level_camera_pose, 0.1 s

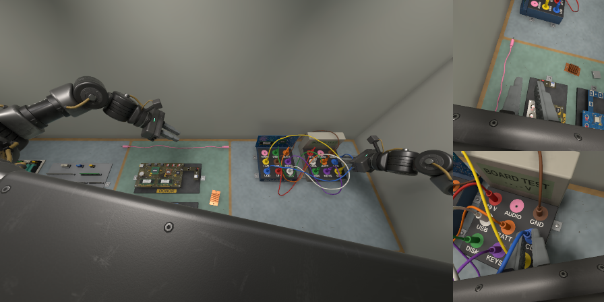R 522 667 341, -30 82 49, 85 0 52, 12. L -202 546 383, 65 76 0, 0 0 -100, 21. Base. Head 12 60. Camera 760, 0 87 50, 100 0 0
R630667335470582549585500552012 L450637346565576500500500400021 B500500500 E500500

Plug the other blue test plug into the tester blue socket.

R630667335470582549585500552000
